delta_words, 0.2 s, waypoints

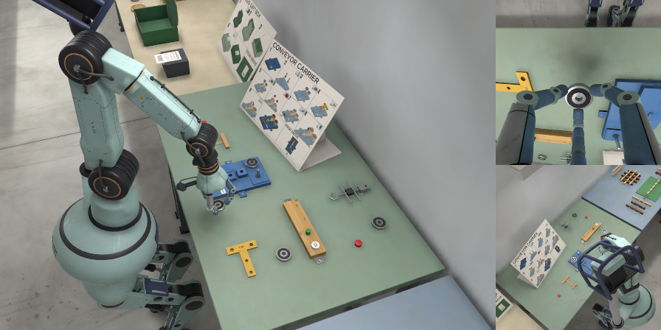R -93 1039 843, 11 99 -6, 18 4 98, 39, tips 0 -27 146, 24 14 146, -24 14 146. Base. Camera 1105, 0 72 70, 100 0 0

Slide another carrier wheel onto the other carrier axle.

R right 25 up 28 away 30 tipnear 1 ccw 1 tipright 9 close 15t500514494i482490491m518490491
